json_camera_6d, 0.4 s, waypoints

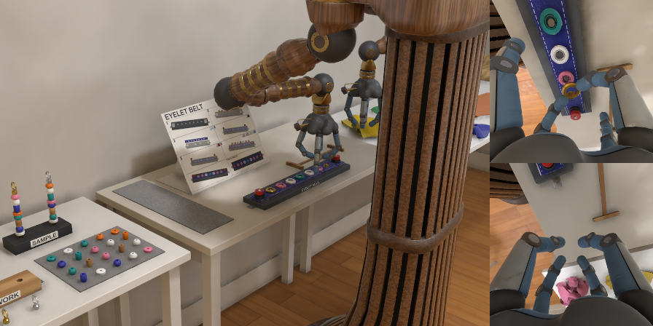R 471 -164 2534, -1 93 38, 25 -36 90, 42, tips 0 -31 179, 31 1 179, 0 31 179, -31 0 179. L 273 -18 2379, -1 93 37, -99 -7 15, 29, tips 0 25 163, 116 0 177, -1 -23 163, -116 0 177. Base. Camera 942, 1 -93 -38
{"right": {"position": [0.471, -0.164, 2.534], "rotation": [-0.968, -0.102, 0.231, 0.252, -0.364, 0.896], "gripper": 0.042, "thumb": [0.000, -0.031, 0.179], "index": [0.031, 0.001, 0.179], "middle": [0.000, 0.031, 0.179], "ring": [-0.031, 0.000, 0.179]}, "left": {"position": [0.273, -0.018, 2.379], "rotation": [-0.167, 0.365, -0.916, -0.986, -0.072, 0.151], "gripper": 0.029, "thumb": [0.000, 0.025, 0.163], "index": [0.116, 0.000, 0.177], "middle": [-0.001, -0.023, 0.163], "ring": [-0.116, 0.000, 0.177]}, "base": [0.000, 0.000, 0.000]}

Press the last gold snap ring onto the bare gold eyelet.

{"right": {"position": [0.471, -0.164, 2.534], "rotation": [-0.968, -0.103, 0.231, 0.252, -0.364, 0.897], "gripper": 0.041, "thumb": [0.000, -0.030, 0.178], "index": [0.031, 0.001, 0.179], "middle": [0.000, 0.031, 0.179], "ring": [-0.030, 0.000, 0.179]}, "left": {"position": [0.309, -0.014, 2.409], "rotation": [-0.167, 0.376, -0.912, -0.986, -0.070, 0.152], "gripper": 0.014, "thumb": [0.000, 0.018, 0.159], "index": [0.116, 0.000, 0.177], "middle": [0.000, -0.014, 0.158], "ring": [-0.116, 0.000, 0.177]}, "base": [0.000, 0.000, 0.000]}
